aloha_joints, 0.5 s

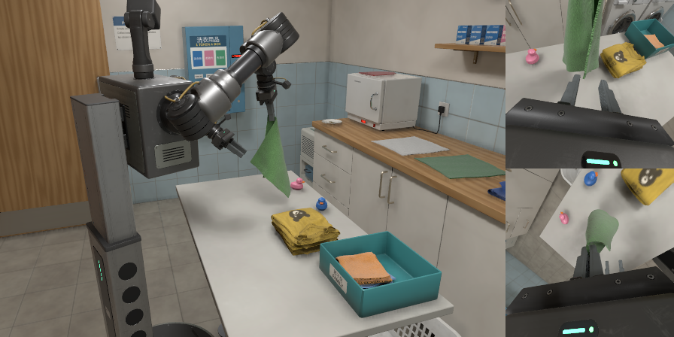R joints 125 4 -110 94 -69 21 53, 545 -30 1192, 21 3 -98, -77 -61 -19, 3. L joints 87 37 -111 138 -18 -48 100, 446 43 1048, 50 -65 -57, -80 -60 -1, 35. Torso joints 814. Base. Camera -433 -1229 1533, 56 76 -34, 80 -60 -2
[1.513, 0.649, -1.939, 2.401, -0.311, -0.833, 1.754, 0.32, 2.181, 0.066, -1.919, 1.636, -1.197, 0.371, 0.916, 0.03, 0.814, 0.000, 0.000, 0.000]

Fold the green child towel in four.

[1.454, 0.587, -1.932, 2.291, -0.260, -0.809, 1.690, 0.32, 2.181, 0.066, -1.919, 1.636, -1.197, 0.371, 0.918, 0.00, 0.814, 0.000, 0.000, 0.000]
